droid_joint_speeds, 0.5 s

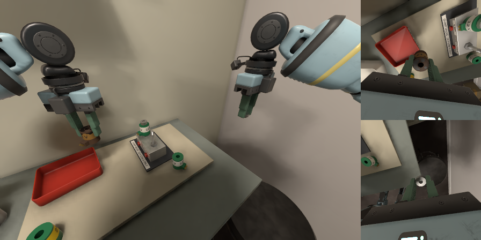R joints 146 44 -82 85 103 -113 -159, 550 -288 190, 0 0 -100, 40 -92 0, 25. L joints 147 32 -89 82 106 -105 42, 570 188 163, 0 0 -100, -17 -99 0, 35. Torso joints 261. Base. Camera 246 -16 365, 85 -16 -51, -19 -98 0

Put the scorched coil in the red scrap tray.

[0.00, 0.00, 0.00, 0.00, 0.00, 0.00, 0.00, 0.86, -0.12, 0.50, -0.12, 0.34, -0.15, 0.16, 0.34, 0.74, 0.000, 0.000, 0.000, 0.000]
